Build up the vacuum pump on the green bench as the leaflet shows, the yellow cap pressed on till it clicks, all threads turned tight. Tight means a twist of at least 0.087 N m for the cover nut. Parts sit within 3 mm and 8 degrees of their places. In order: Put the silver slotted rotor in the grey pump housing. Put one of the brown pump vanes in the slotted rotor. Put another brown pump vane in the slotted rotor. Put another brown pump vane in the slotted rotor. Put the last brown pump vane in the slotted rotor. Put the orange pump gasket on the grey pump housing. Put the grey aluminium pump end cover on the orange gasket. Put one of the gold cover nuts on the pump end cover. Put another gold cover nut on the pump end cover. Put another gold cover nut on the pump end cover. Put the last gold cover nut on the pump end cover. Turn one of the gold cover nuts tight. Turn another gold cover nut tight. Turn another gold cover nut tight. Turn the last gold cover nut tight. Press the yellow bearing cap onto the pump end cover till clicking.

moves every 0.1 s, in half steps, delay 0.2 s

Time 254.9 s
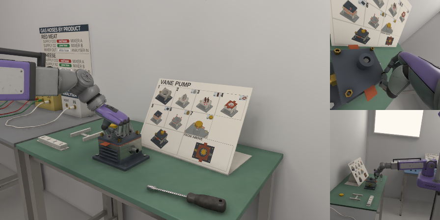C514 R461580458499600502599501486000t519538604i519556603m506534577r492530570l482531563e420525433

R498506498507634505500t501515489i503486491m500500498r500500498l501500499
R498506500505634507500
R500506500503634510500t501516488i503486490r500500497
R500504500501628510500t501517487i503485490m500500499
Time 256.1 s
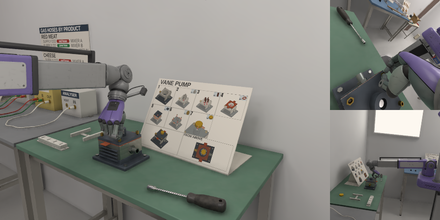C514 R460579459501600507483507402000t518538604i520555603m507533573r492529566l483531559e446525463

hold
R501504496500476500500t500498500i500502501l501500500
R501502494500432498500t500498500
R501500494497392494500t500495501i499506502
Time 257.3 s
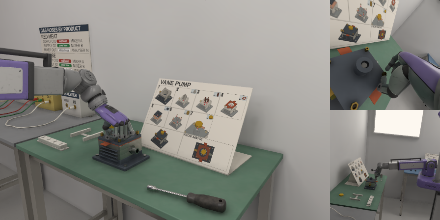C514 R461580458499600500596501473004t518531604i518565605m507535582r491530576l482532566e421526440

R504498497504378499500m500501502r500500501l500500502
R504498497504386499500l500500501
R504498499504388499500m499500502l500500501
R504496501504390499500
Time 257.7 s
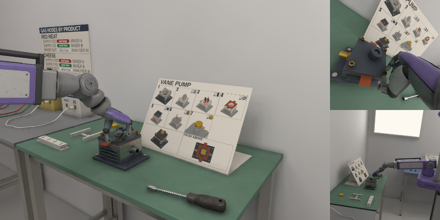C514 R461581458499600499579502561003t518532604i518564605m507536585r491531578l482532570e425526421

R504496501504384501500
R502498502502376502500
R501498504502368502500
R501498504502364502500
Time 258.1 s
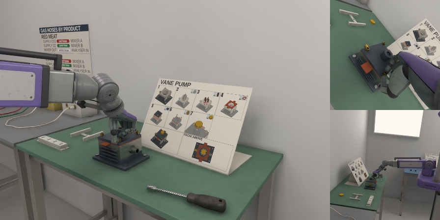C514 R461580459500600499518501598003t518532604i518564605m506536587r491531578l482532570e439526414

R501498504501366504500
R498498502501366504500
R498498500499366504500
R496498501498366502500
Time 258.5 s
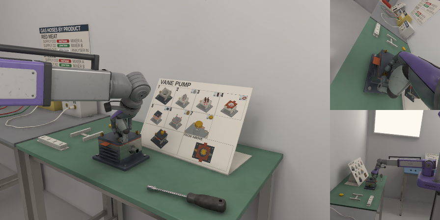C514 R461581459501600499436501577003t518532604i518564605m506536587r491531578l482532570e460526423

R496498501500366498500
R494498499503366493500
R495496497503396493500
R496496499501444496500
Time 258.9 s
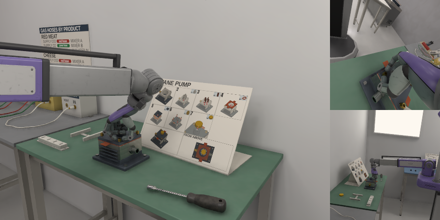C514 R461581460502600501400502501003t518532604i518564605m506536587r491531578l482532570e470527443

hold
R500498498498496500500
hold
hold
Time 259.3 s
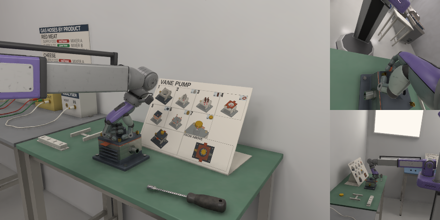C514 R461580460504600504406505466003t518532604i518564605m506536587r491531578l482532570e466526452

Rt500502500i500498500
Rt500505500i501495499
hold
Ri501495499
Rt500502500i501496499
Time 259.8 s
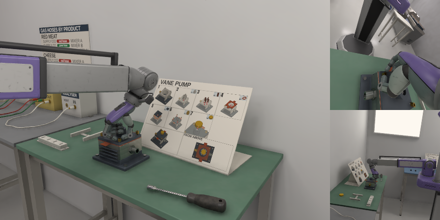C514 R461580460504600503406505466000t518534604i519561604m506536587r491531578l482532570e466526453

Rt500497500i500496499
Rt500502498i500496498m500500499r500500499
Rt501512492i502489492m501499497r500499496l501499497
Rt503520487i505482486m501498496l502499496
Rt503520487m500498496r500499496
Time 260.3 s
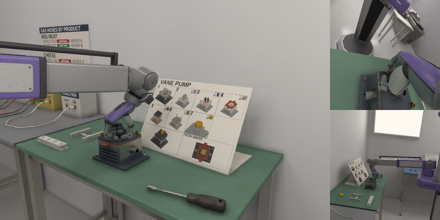C514 R460580460504600503406505466000t518536603i519557603m506536587r491531578l482532570e466526453

R500500498500512500500t503522485i504481486m500498496r500499496l502500496
R502500498497554505500t504523484i505481485m500498496r500499496l501499496
R504502497495598509500i505481484m500499496r500499496
R504502497497626508500m500499496r500499496l501499496
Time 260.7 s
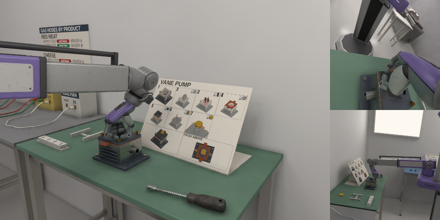C514 R461580460504600503405505470000t517537604i519555603m506533582r492530574l483531565e467526453

R503502495501632504500t503522483m500499496r500499496
R503502495500634502500m500499496r500499496l501500497
R503502493502634502500m500499496r500499496
R503502493502634500500
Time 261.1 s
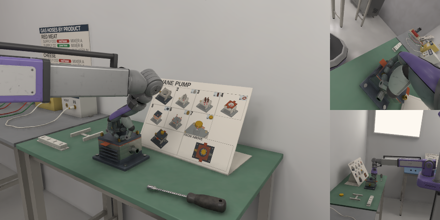C514 R461580460501600499412501547000t518538604i519556603m507532577r492529569l484530560e469526437

R501504494502634500500m500500497r500500496l500501499
R501504492500634500500
R501504492502632500500
R499504492502624498500t503522482m500501498r500500497
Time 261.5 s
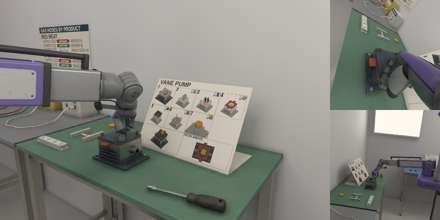C514 R462580459499600499480501598000t518538604i519556603m507532573r492528566l484531558e455526419

R499504492502616498500
R497504492500610498500
R497504494500610498500
R495504495500614498500
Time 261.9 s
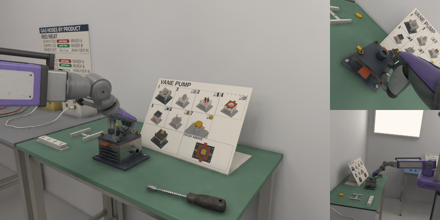C514 R462580459499600500557501582000t518538604i519556603m507533571r492528565l483531557e434525415

R495504495500622498500
R495504495500628498500
R495504497500632498500
R495504497502634500500
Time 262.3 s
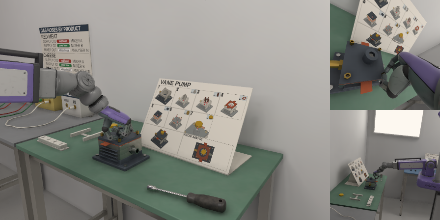C514 R461580458499600501598501520000t518538605i519556603m507533571r492528565l483531557e422525426

R498504498505634503500
R498504498507632505500
R498504498507632507500
R498504500505632507500
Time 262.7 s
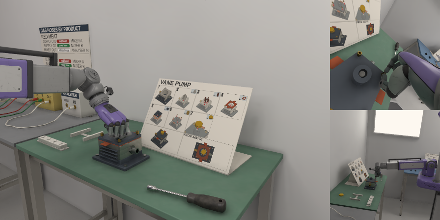C514 R460580458500600504578503438000t519538605i519555603m507533571r492528565l483531557e423526446

R498504500503634508500t502522480i504481485m500500499r500501498
R500504500499614508500
R500504498499570506500
hold
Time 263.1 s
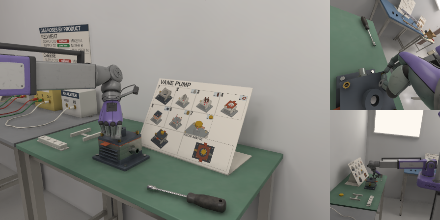C514 R460580459502600508503508400000t519538605i520555603m507533570r492528565l483531557e438525461

R501504496500506502500
hold
Rt502520483i503484488l501500500
Rt501509494i501493496r500500499l501500500
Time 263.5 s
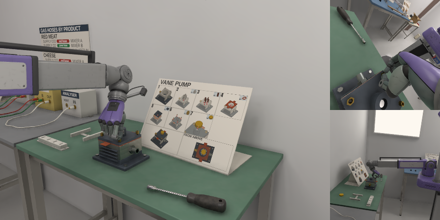C514 R460580459501600507483507402000t518538605i520555603m507533570r492529564l483531557e446525463

R499504496500498500500t500499500i500501500r500500501l500500501
Rr499500500l500500501
R499504496500494500500t500499500r499500500
R501502496500460500500t500498500i500502501r500500499
R501502494499414496500t500497500i499503501
R501502494499378494500t500493502i499508503m500500504r500500502l500500502
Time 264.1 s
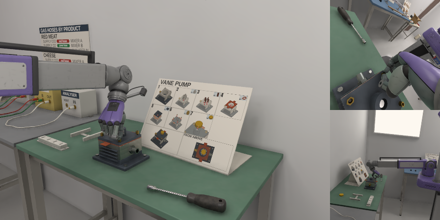C514 R460580459501600507484507402000t518537604i520556602m507533570r492529565l483531557e446525463

R499500494497368492500t499492500i498509502m500501510r499501505l500499505
R501498494493366493500t499496500i499506502m500501511r499501505l500500509
R501498494491366491500t499500499i499502500m500502510l500500506
R501500496493366493500t500503499i500499500m499503507r500501503
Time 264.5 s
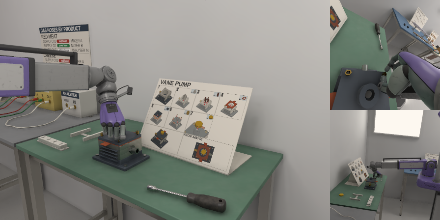C514 R460581459499600506548506413002t518531605i519563604m507533574r492529567l483531559e431526456

R501500496497366494500r500501503l500501502
R501498496500368498500m500501503r500501503l500501502
R503498495502366500500m500501502r500501503l500501502
R504498497502372500500r500501503l500501502
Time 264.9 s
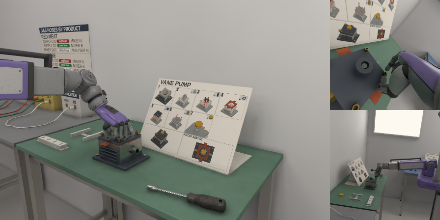C514 R461581458499600500598501480004t518531604i518564605m506535584r492530573l482531564e420526438

R504496497504382497500r500501503l500501505
R504496499504388499500m500500501
R504496499504390499500
R504498501504388501500
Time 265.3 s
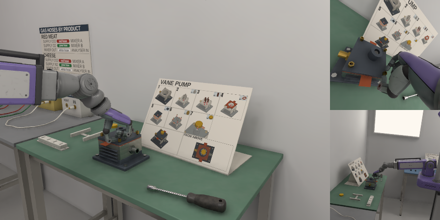C514 R461581458499600498580502560003t518532604i518564605m506536586r492531577l482532567e426526420

R504498501504380501500
R503498504502372502500
R501496504502368502500
R499498504501366504500
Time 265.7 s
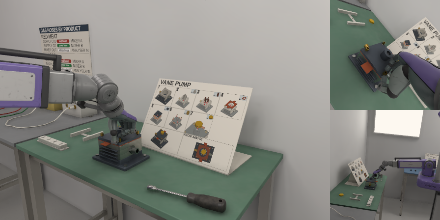C514 R461581458500600498519502598003t518532604i518564605m506536587r492532578l482532570e441526414

R498498502501366504500
R498498502501366504500
R498498500500366502500
R496498501498366500500
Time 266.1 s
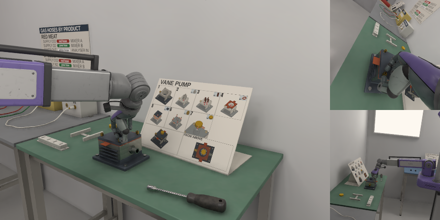C514 R461581459501600499438501579003t518532604i518564605m506536587r492532578l482532570e462527424

R494498501499368496500
R494498499503374493500
R496498499503416495500
R498498498500460498500
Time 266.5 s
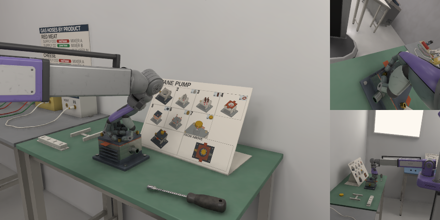C514 R461581460502600501400502503003t518532604i518564605m506536587r492532578l482532570e470527445

hold
hold
hold
Rt500503500i500497499
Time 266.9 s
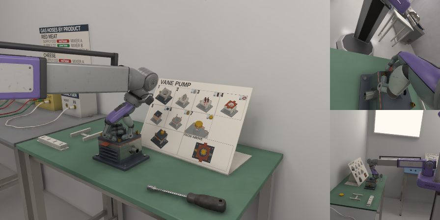C514 R461581460504600503406505466003t518532604i518564605m506536587r492532578l482532570e466526453

Rt500505500i501495499
hold
Ri501496499
Rt500498500i500496499
Rt500497500i500496499
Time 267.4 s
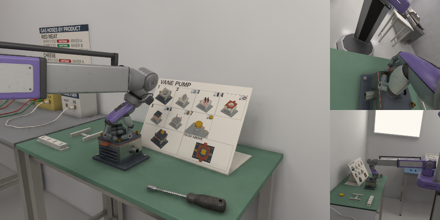C514 R461581460504600503406504466000t518536604i519560604m506536587r492532578l482532570e466526453

Rt500502498i500497498m500500499
Rt501512494i502489493m500499497r500499496l501500498
Rt502520488i504483487m500498496l501499496
Rt503521486i504482485m500498496r500499496l502499496
R502498498498526502500t503522485i502482486m500498496r500499496l502499496
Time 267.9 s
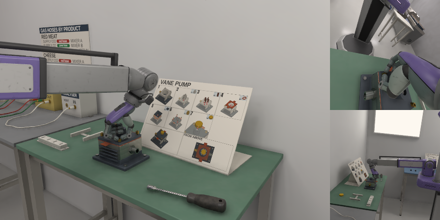C514 R460581460504600503406504466000t517537603i521555602m506536585r492531576l482532569e466526453

R504500499497572507500t504523484m500498496r500499496l502500496
R504500499495612509500t504523483i504481485m500499496r500499496l501499496
R504502497497630507500i504481484m500499496r500499496l501499496
R503502495501636504500m501499496r500499496l500499496
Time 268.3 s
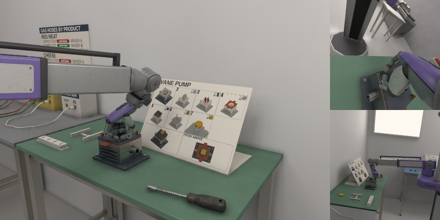C514 R461580460502600501400502492000t517538604i520556603m506533580r492530572l483531564e469526450

R503502495502636500500t504522482m501499496r500499496
R503502495502634500500m500499496r500499496
R503502493500634500500m500500496r500500496l501501498
R501504494502636500500
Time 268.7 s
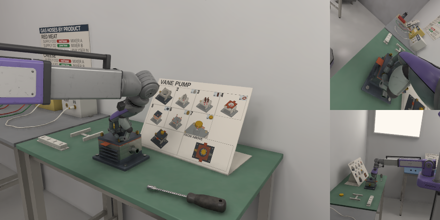C514 R461580460500600499430501571000t517538604i520556603m507532575r492529568l483530559e466527429

R501504492502636500500m500500497r499500497
R501504492502628500500
R499504492502620498500
R499504492500614498500
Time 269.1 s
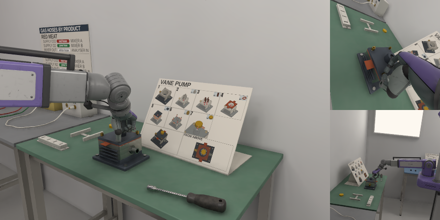C514 R462580459499600499500501600000t518538604i520556603m507532572r492529565l484531557e447526416

R497504494500612498500
R497504494500612498500
R497504494500616498500
R497504494500624498500
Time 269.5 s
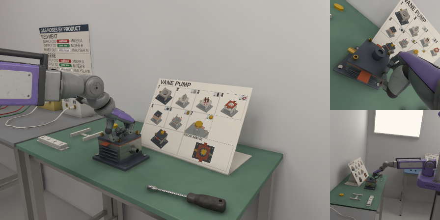C514 R461580458498600500576501566000t518538604i520556603m507532571r492529565l483531557e429526417

R495504495500632498500
R495504497500634498500
R495504497502634502500t503522481i504481486m500501499r500500498l500500501
R497504496507634503500
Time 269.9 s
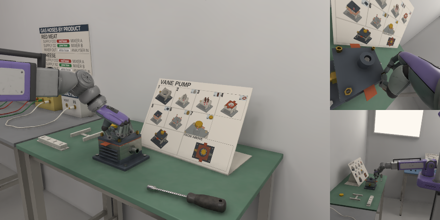C514 R461580458499600501600501490000t519538605i520556603m507532571r492529565l483531557e420526433

R498504498509634505500
R498504498507634507500
R498504500503634510500
R500504500501632510500t502523479i504482486l501500500
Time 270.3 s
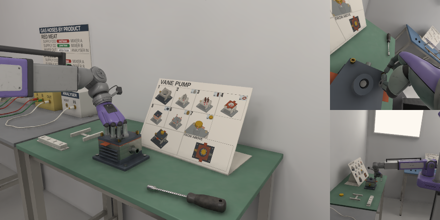C514 R460580459500600507556505418000t519538605i520555603m507533570r492529565l483531557e427526452

R500504500499598508500
R500504498499552504500
hold
R499504496500504502500
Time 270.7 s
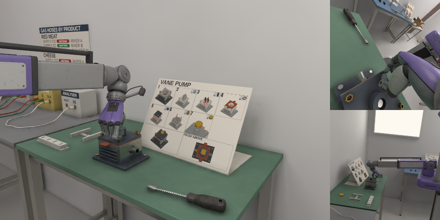C514 R460580459501600507486508401000t519538605i520555603m507533570r492529564l483530556e445525463

hold
hold
R499504496500498500500t502517488i503488492
Rt500504497i500497498r500500499
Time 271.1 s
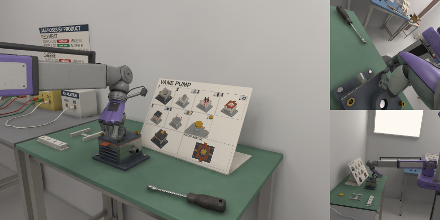C514 R460580459501600507482507402000t519538605i520555603m507533570r492529564l483530556e446525463

R499504496500498500500t500499500i500501500r500500501
R499504496500490500500r499500500
R499502496500450498500t500499500i500502501r500500499
R501502494499406496500t500498500r500500499
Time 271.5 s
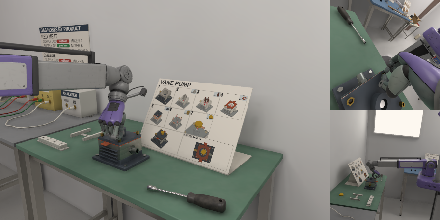C514 R460580459501600507484507402000t519537605i519555602m507533570r492529565l483530556e446525463

R501502494497376494500t500495501i500505502
R501502494495368493500t499492500i499509503m500500505r500500503l500500502
R499500494493364493500t498493500i498509503m500501511r500499506l500500508
R501500494491366493500t499498499i499504501m499502512r499502509l500500507
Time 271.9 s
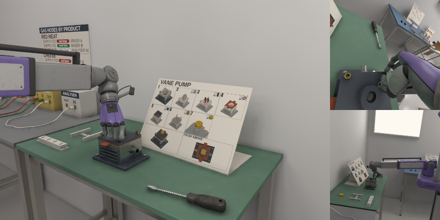C514 R460581459499600506542506410000t519533605i520559603m507533570r492529565l483530556e435526459

R501498496493366493500t499502499m499503510r499501506l499501510
R503498495497366496500t500503499m499503507r499501504
R501498496502366498500m500501503r500501503
R503498495502366500500i500499500m500501503r500501503
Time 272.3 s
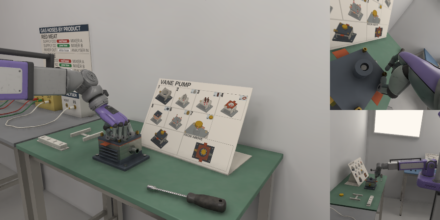C514 R461581458499600500597501474005t517530604i518565605m506535583r491530574l482531566e422527443

R504498497504374497500r500501502l501501502
R506496499504384499500r500501502l501501502
R504496499504388499500r500501501
R504496499504388499500
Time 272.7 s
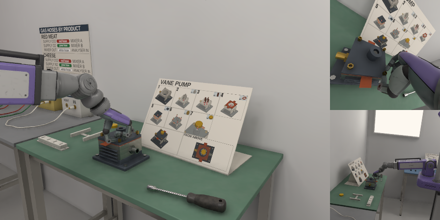C514 R461581458499600499584502555003t517532604i518564605m506536586r491531577l482531569e424526423

R504498501504386501500l500501501
R503498504502378502500
R501496504502372502500
R500496502502366502500
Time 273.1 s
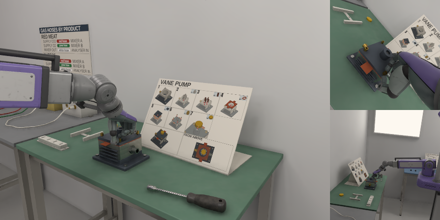C514 R462581458500600499525501597003t517532604i518564605m506536587r491532578l482532570e438526414

R499500504501366504500
R499500504501366504500
R498498502501366504500
R496498501500366502500
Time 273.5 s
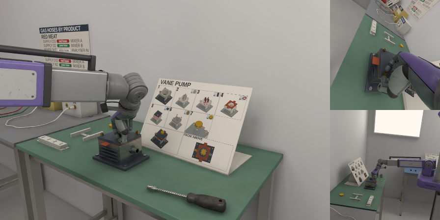C514 R461581459501600499453501588003t517532604i518564605m506536587r491532579l482532570e458527421

R494498501498368500500
R494498501499366494500
R496496499503380493500
R496496499501424496500
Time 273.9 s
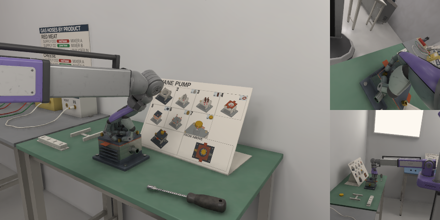C514 R461581460502600501400502510003t517532604i518564605m506536587r492531578l482533570e470527440

R498498498500468498500
hold
hold
Ri500499499
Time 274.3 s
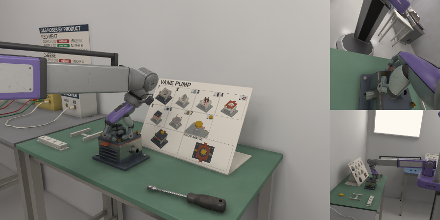C514 R461581460504600503406505466003t517532604i518564605m506536587r492531578l482533570e466526453

Rt500504500i500496499
Rt500505500i500495499
hold
Ri501496499
Rt500499500i501495499
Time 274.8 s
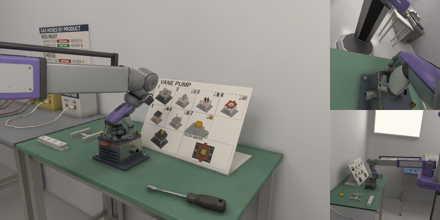C514 R461581460504600503406505466000t517535604i519560604m506536587r492531578l482533570e466526453

Rt500497500i500498500
Rt501504497i501495497m500500499r500499498l501500499
Rt502514492i503487491m500499496r500499496l501499497
Rt503522486i505481484m500498496l501499496
R499498496500502500500m500498496r500499496l502499496
R502500498499532504500t503523484i505481485m500498496r500499496l502499496
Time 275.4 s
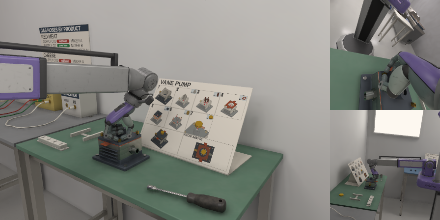C514 R460581460504600503406505466000t518536603i519556603m506536585r492531577l482532569e466526453

R504500497495578509500m500498496r500499496l501500496
R504500497495612509500m500499496r500499496l501499496
R503502495497626507500t504522483m501499496r500499496l501499496
R503502495500628502500m501499496r500499496l501500496
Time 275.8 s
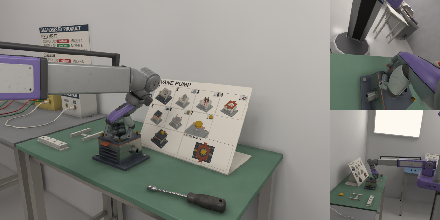C514 R461581460502600501401502485000t517538604i519556603m506533580r492530573l483531564e469527449

R503502495502630500500m500499496r500499496l500500497
R503502493502628500500m500499496r500499496
R503502493502628500500t504522482m500500496r500500496l500500498
R501502494502628500500
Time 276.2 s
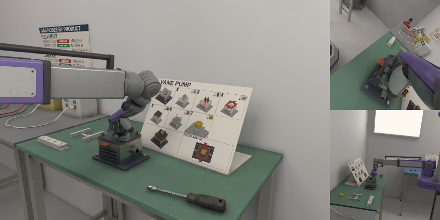C514 R461581460500600499422501563000t517538604i519556603m507532576r492529568l484531559e466527430

R501502492500628500500
R501504492502626500500m500500498r500500497
R499504492502624498500
R497502492501596496500t507522481i504482486r500501498
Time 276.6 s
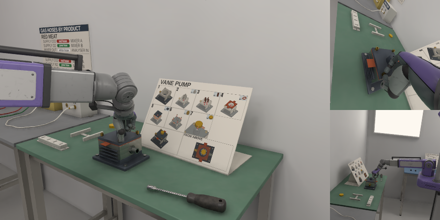C514 R462580459499600499494501600000t514538605i519556603m507532572r492528565l483531557e449526416

R495502495502550498500
hold
hold
Rt509522482i504482487
